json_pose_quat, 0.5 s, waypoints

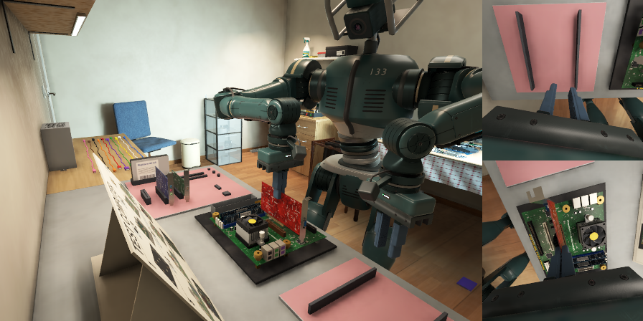R 448 -38 146, -1 -1 -100, 96 -29 0, 1. L 476 229 130, -1 1 -100, -52 -85 0, 24. Base. Camera 1000 319 443, -71 -63 -31, -66 75 1
{"right": {"position": [0.448, -0.038, 0.146], "rotation": [0.001, 0.803, 0.595, -0.004], "gripper": 0.001}, "left": {"position": [0.476, 0.229, 0.130], "rotation": [0.002, -0.962, 0.272, 0.004], "gripper": 0.024}, "base": [0.000, 0.000, 0.000]}

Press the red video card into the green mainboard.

{"right": {"position": [0.447, -0.036, 0.138], "rotation": [0.001, 0.803, 0.596, -0.003], "gripper": 0.000}}
